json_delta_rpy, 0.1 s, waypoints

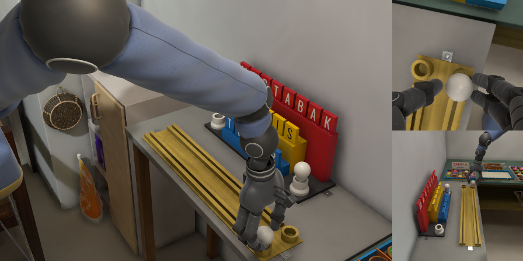R 432 -750 62, 11 -7 -99, -99 9 -12, 44, tips 0 -35 176, 15 32 178, -15 32 178. Camera -241 -1166 841, 61 57 -54, 68 -73 0

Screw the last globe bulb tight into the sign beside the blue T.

{"arm": {"position": {"x": 0.5, "y": 0.7, "z": -1.2}, "grip": 0.24, "thumb": {"thumb_x": 0.0, "thumb_y": 4.0, "thumb_z": 0.0}, "index": {"index_x": 0.0, "index_y": -3.9, "index_z": 0.0}, "middle": {"middle_x": 0.0, "middle_y": -5.0, "middle_z": 0.0}}}
